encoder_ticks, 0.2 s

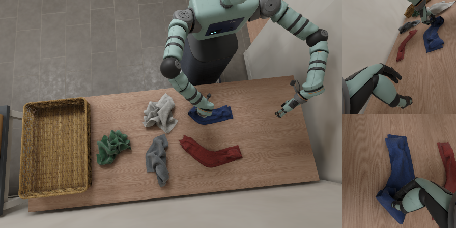R joints 113 51 -126 92 132 -59 27, 488 -212 54, -52 -35 -78, 64 44 -62, 0, tips 13 33 104, 17 44 105, 4 43 104. L joints 72 63 -52 83 114 -70 0, 609 226 151, 0 -1 -100, -64 77 0, 46, tips 13 -10 105, 18 -69 106, 3 -69 106. Torso joints 212. Base. Camera 700 -414 1186, -19 3 -98, 22 98 -1
3339,2630,609,3098,3546,1381,2360,0,13,33,104,17,44,105,4,43,104,2869,2766,1453,2994,3349,1251,2051,46,13,-10,105,18,-69,106,3,-69,106,212,0,0,2048

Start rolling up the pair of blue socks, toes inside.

3291,2583,661,3013,3590,1261,2371,0,14,45,100,17,36,102,4,41,103,2868,2765,1452,2993,3349,1252,2050,46,13,-10,104,18,-69,106,3,-69,105,212,0,0,2048
